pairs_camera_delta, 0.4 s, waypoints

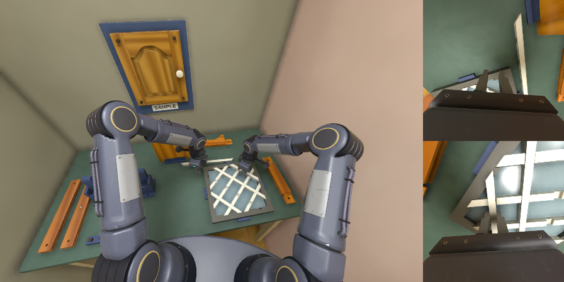R 179 166 849, -1 68 73, -57 60 -56, 13. L -64 143 805, 0 68 74, 24 -72 65, 23. Base. Camera 770, 0 -68 -74

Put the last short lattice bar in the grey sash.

R: position x=+0 y=+9 z=+8 rotation rx=+0.1 ry=+0.0 rz=-0.1 grip=-13 | L: position x=+0 y=+0 z=+0 | base forward=+0 left=+0 turn_left=+0.0
